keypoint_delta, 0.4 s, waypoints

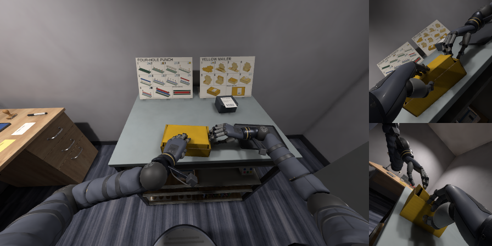R 144 485 375, -76 65 3, -65 -76 1, 21, tips 15 24 125, 21 70 126, 4 52 119, -12 69 122, -27 72 110. L 0 469 302, 21 90 39, -28 43 -85, 40, tips 16 -53 119, 21 -108 123, 4 -108 125, -13 -107 121, -28 -105 102. Base. Head -2 44. Camera 1410, 0 69 72, 100 0 0

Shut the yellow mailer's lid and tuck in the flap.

R500505501509510497497499498t500500500i501500500m500517507r500500500l500500500 L498503494509493525504487513t501499499i500500501m501503500r500501500l500500501 B500500500
